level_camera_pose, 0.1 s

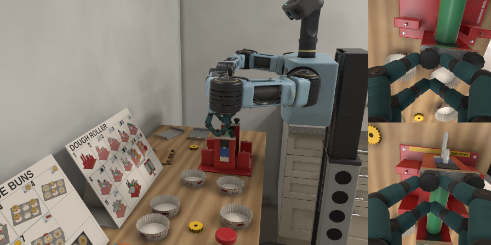R 171 431 1323, 0 100 0, 99 0 -15, 19, tips 18 -18 130, 19 17 130, -19 6 126, -19 -5 126. L 126 431 1157, 1 100 -1, 99 -1 -15, 19, tips 18 17 130, 19 -18 131, -19 -6 127, -19 6 127. Base. Camera 612, -1 32 95, 100 2 0
R543608581500600500599500485019t500500500i500500500m500500500r500500500 L531608539501600499599499485019t500500500i500500500m500500500r500500500 B500500500

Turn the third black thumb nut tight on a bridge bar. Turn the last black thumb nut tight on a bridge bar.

R540608582500600500570500428004t500514496i500478491m500491497r500509497 L529608541500600499570499428004t500494498i500512496m500499501r500501501
